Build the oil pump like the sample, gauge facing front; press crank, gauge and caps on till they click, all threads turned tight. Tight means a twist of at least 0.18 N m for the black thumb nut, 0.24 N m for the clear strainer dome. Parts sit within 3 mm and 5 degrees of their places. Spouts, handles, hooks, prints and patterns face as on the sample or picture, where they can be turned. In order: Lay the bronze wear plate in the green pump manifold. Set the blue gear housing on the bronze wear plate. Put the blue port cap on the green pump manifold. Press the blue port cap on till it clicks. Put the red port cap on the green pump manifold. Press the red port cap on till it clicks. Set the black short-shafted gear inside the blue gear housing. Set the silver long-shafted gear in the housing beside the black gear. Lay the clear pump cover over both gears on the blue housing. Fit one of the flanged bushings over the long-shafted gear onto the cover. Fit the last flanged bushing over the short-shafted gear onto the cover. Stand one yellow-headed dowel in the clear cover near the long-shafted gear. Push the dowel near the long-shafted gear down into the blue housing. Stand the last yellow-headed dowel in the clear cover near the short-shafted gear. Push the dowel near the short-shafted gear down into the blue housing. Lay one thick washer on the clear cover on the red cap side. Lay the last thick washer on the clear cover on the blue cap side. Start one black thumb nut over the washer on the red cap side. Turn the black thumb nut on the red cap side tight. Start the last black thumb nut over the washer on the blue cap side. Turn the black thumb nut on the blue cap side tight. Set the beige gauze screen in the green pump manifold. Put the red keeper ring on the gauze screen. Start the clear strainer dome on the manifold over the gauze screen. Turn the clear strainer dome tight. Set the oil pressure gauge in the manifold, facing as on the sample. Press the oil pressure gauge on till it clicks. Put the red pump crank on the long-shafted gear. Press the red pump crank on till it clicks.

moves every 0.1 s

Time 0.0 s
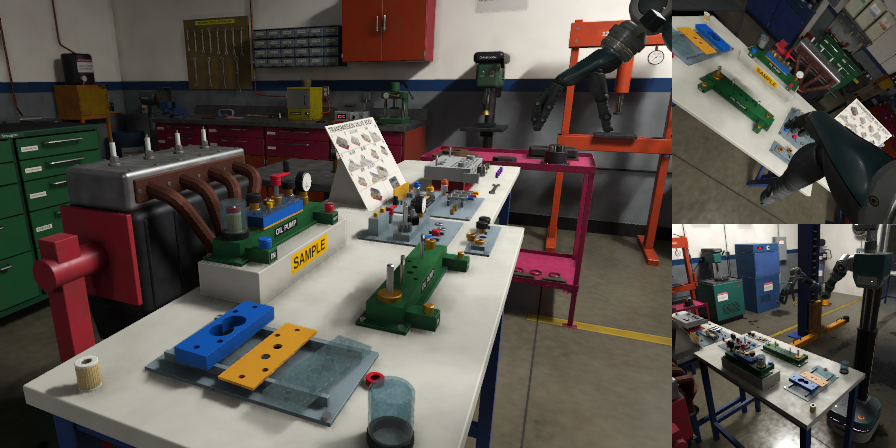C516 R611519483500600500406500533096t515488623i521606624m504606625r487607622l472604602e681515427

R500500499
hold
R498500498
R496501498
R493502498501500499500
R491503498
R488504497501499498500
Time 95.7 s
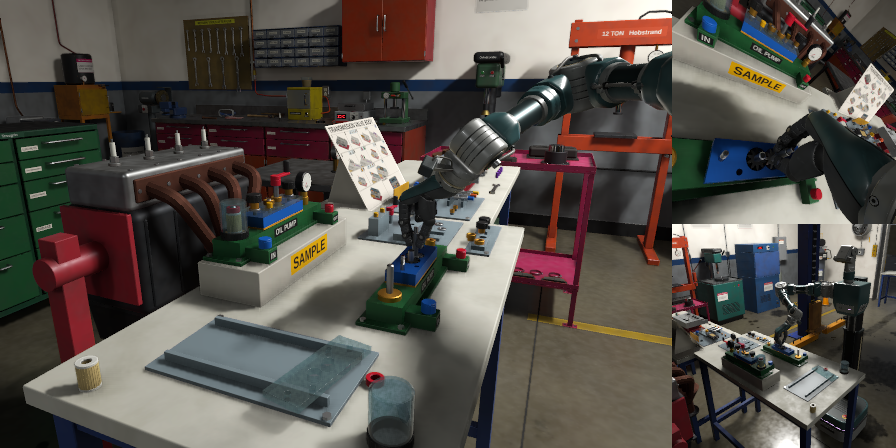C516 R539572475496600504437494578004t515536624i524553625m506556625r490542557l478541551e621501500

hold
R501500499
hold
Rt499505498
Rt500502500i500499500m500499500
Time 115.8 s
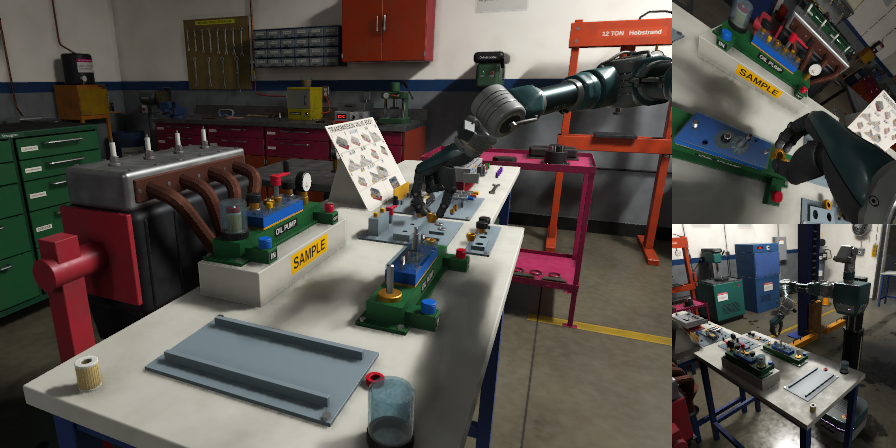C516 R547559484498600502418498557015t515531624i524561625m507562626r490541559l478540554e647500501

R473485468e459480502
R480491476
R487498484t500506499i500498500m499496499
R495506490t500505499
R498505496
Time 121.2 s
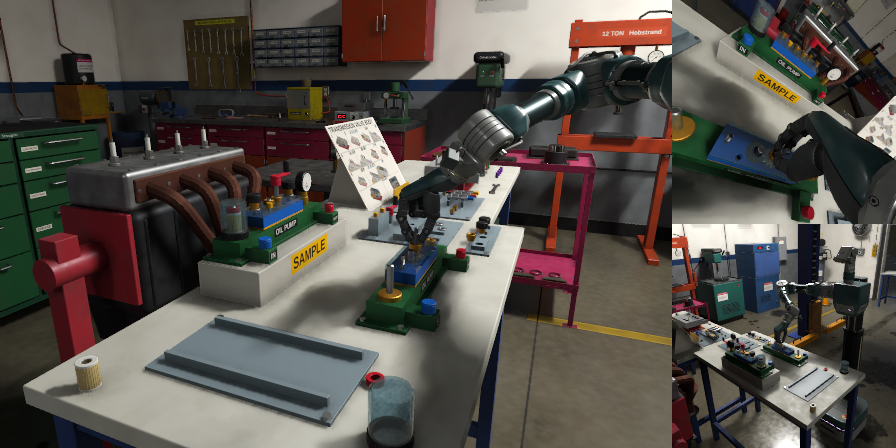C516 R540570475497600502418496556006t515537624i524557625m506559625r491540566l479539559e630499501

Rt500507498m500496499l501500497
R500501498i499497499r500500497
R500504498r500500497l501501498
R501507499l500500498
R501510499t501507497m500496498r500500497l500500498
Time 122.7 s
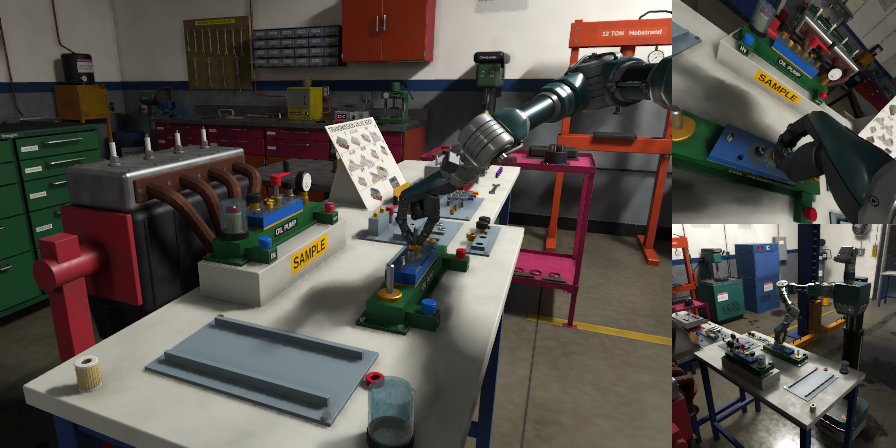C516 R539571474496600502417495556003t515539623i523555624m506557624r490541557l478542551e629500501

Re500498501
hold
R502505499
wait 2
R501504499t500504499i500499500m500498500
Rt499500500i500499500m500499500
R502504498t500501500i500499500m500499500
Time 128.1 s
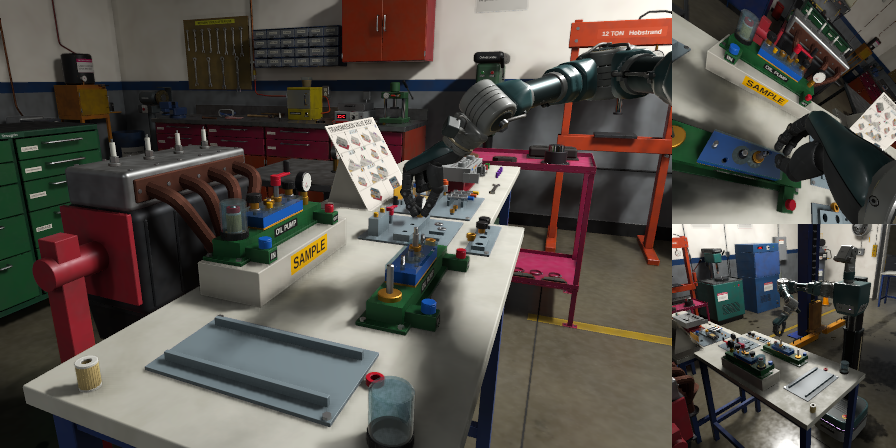C516 R542558478498600501420498561004t515538623i524557625m506558624r490540558l478540553e634496501

R506522507499506499500t500496501l501499506
R503528503499504499500t500497501i500502501r500500503l501499504
R501521500500503499500i500501500r500500502l501499504
R501511499r500500502l500500502
R501505498r500500502
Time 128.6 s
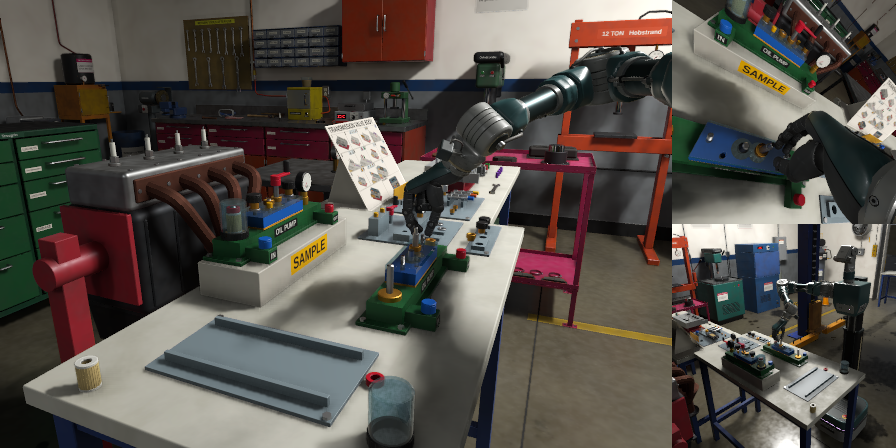C516 R543568480500600500424500565010t515535624i524559625m507559625r490540564l479539559e633498502

R501502499t500499500r500500502l500500501
Rr500500502
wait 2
Rt500499501i500503501
Rt500489502i499514503m499495496
Rt500473503i498529503m498483476
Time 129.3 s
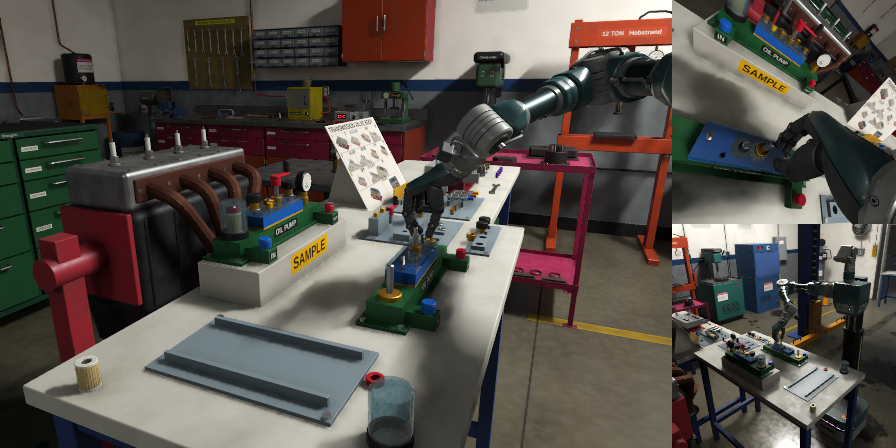C516 R543569480500600500424500565012t515533625i524561626m507559625r490540566l479539560e633498502

Rt500462499i495538498m499485461
Rt501465496i496532495m500492459
Ri494518495m501499476
Ri495508498m501500490
Rm501500495
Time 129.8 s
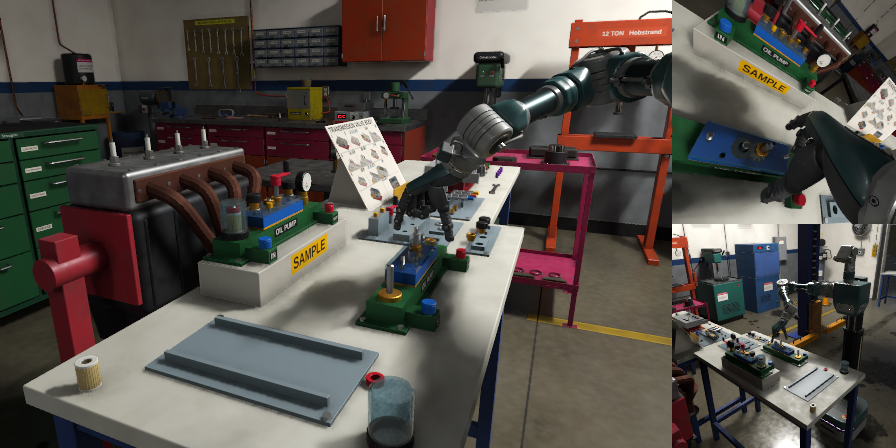C516 R543569480500600500424500565070t515489623i517606624m506543577r490540566l479539560e633498502

hold
Rt500506502i500498501m500501498
R504500503500503500500t500513501i500494501
R508500510500507500500t500516501i500489501
R515501520500512500500i500488501
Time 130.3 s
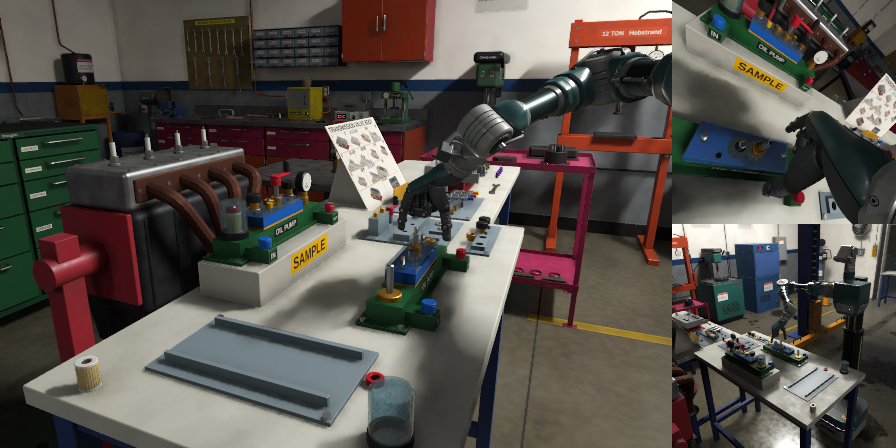C516 R544569481500600500426500567060t516497625i515600625m506544574r490540566l479539560e634498502

R520503527501517500500t500510500i500488500
R524504532501520500500t500512500i500488500
R524503533501520500500t500513500i500489500
R524503533500520500500t500511500i500488500
R524503532500520500500t500509500i500488500
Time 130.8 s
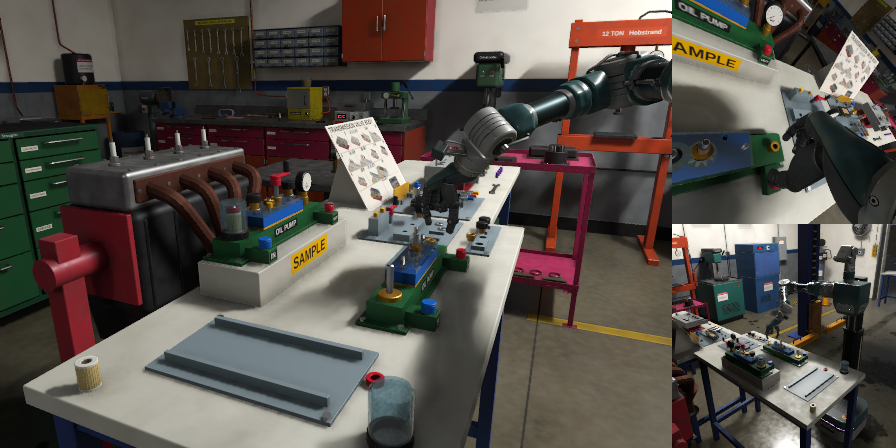C516 R556571498500600500454500589030t516517624i515580626m506544574r490540566l479539560e644500501

R524503533501520499500t500502500i500495500
R523503533501520499500t500497500
R523503533501520500500t500502500i500497500
R524503532501520500500t500507499i500492499
R525503532501520500500t500501500i500499500
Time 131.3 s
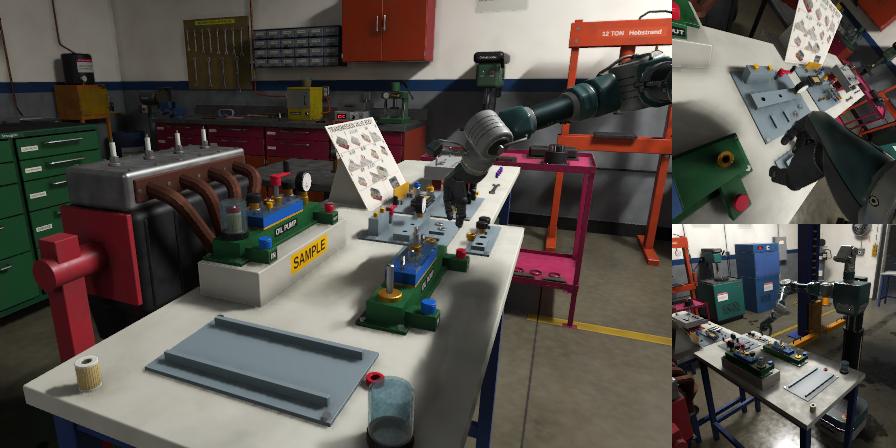C516 R568573516500600501488499599021t516522624i515571625m506544574r490540566l479539560e651501500

R524503532501520500500t500503500i500497500
R524503533501520500500t499500500i499501500
R523503533501520500500
R522504531501519500500i500501500
R520505527501518500500e497498501
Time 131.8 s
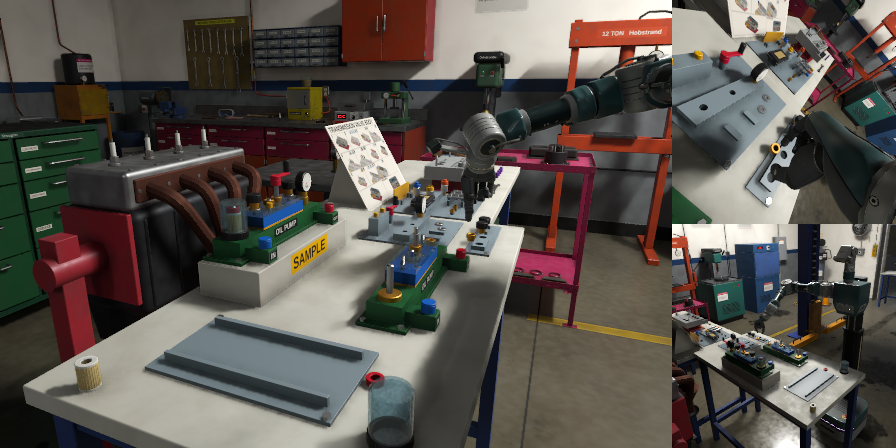C516 R580575534500600501524499597018t515524624i515570625m506544574r490540566l479539560e653501500

R515507519501515500500
R508509510501511500500
R503508503501506500500
R501504500500503500500
hold
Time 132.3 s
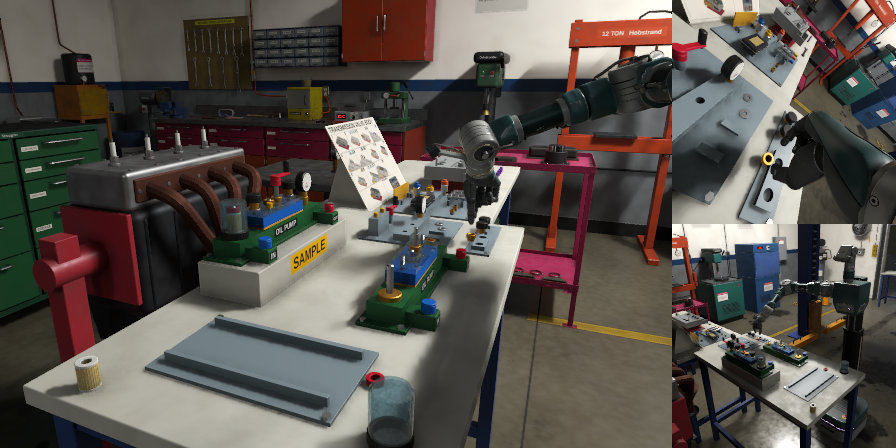C516 R584579540500600502541498591019t515524624i515570625m506544574r490540566l479539560e650501500

R500500498
hold
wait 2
R500505499
R500511499500500499500
R499516499
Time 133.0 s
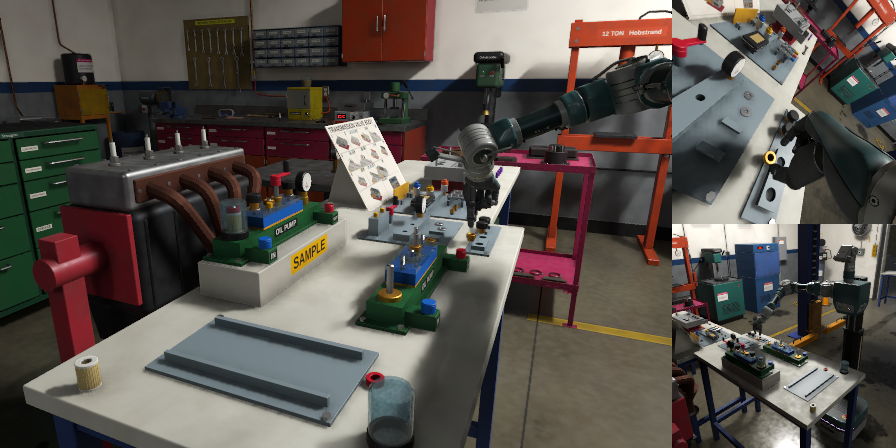C516 R584581540501600502541498591019t515524624i515570625m506544574r490540566l479539560e649502500

R499517499
R500515499
R501511499
R501506498
R500503498
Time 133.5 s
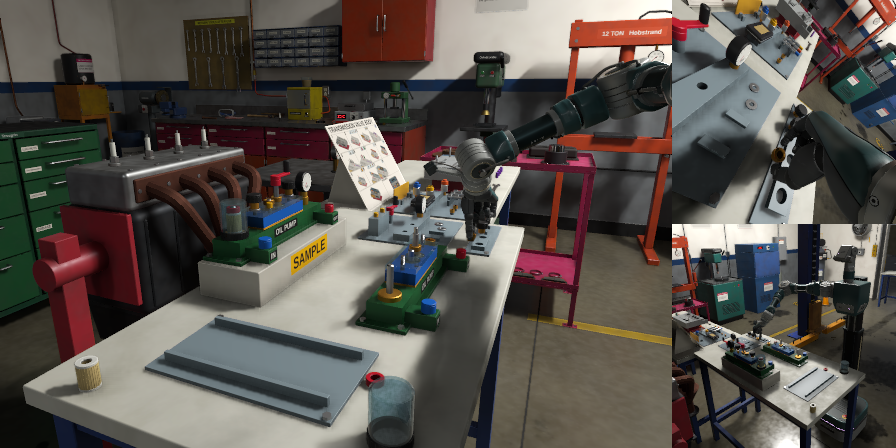C516 R584588540501600501541498591019t515524624i515570625m506544574r490540566l479539560e646504501

hold
hold
R501499499
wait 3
Rt500504500i499495500
hold
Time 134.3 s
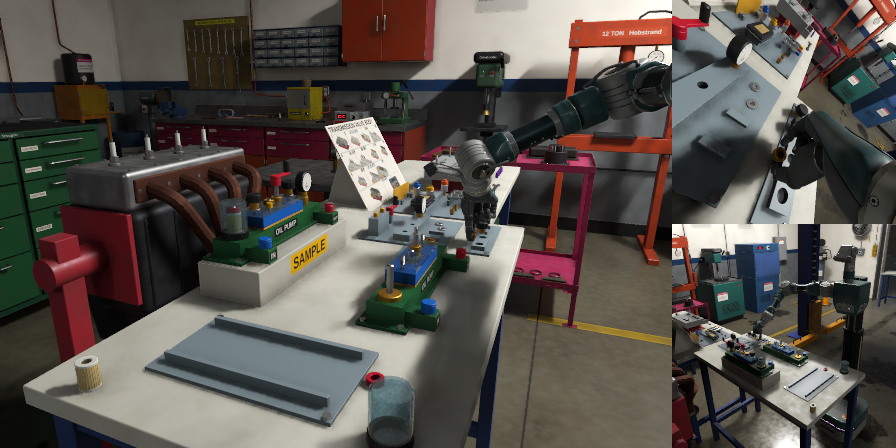C516 R584589540501600502541498591016t515525624i515568626m506544574r490540566l479539560e646504501

Rt500504500i500495500
Rt500504500i500494500
Ri501494500
Rt500504500i501494500
Rt501503499i501496498
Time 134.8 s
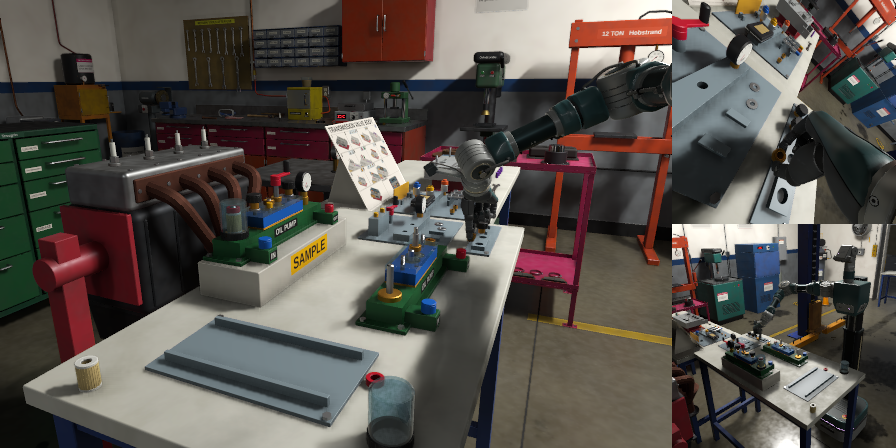C516 R584589540501600502541498591011t515528625i515563626m506544574r490540566l479539560e646504501

Rt501506499i501495498m500500497r500500497l501500497
R500495499501499500500
R500488499501498500500t500508499i500493499m500500497r500500497
R496481493500494500500m500500497r500500497l500500498
R490478482500487500500
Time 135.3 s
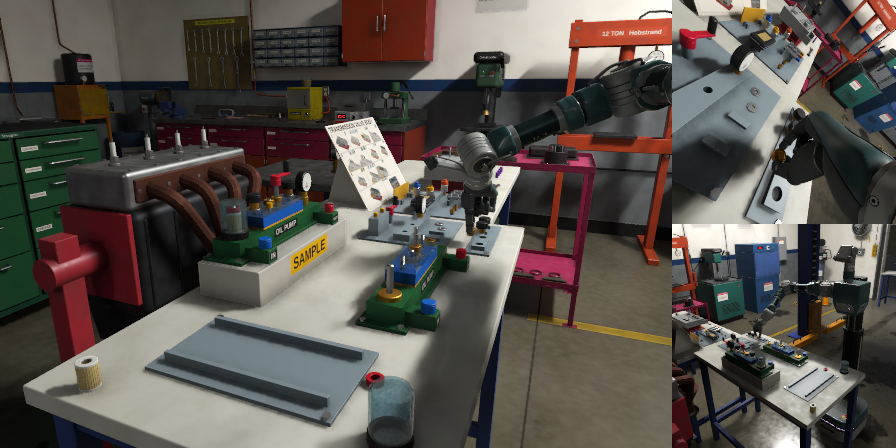C516 R582584539501600502535498594010t515529625i515563626m506544570r490540562l479539556e648503500

R483478472500482500500i501493498m500500497r500501498l500501498
R480480467499481500500
R477482465499481500500m500500497r500501499l500501498
R477483465500481500500
R477483465500480500500t501507498r500501499
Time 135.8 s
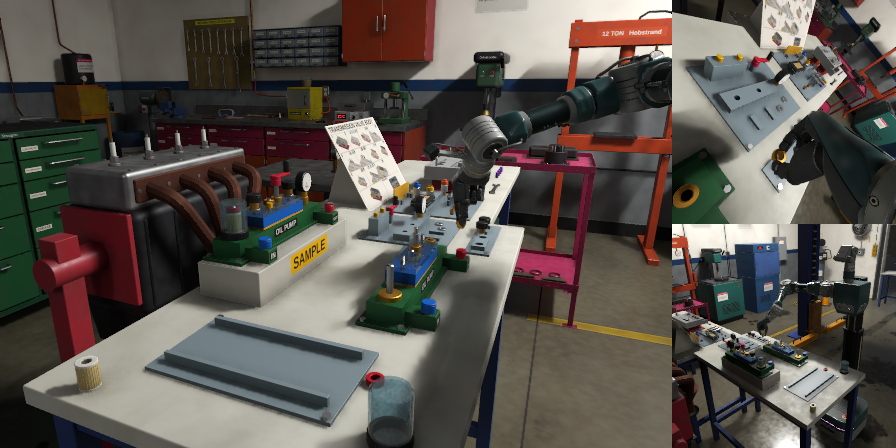C516 R571574522501600502501498600010t515529625i515562626m506544566r490541560l479540554e650501500

R477483465499480500500
R477483464499481500500
R477483464499481500500
R478483464500481501500
R478483465500481501500
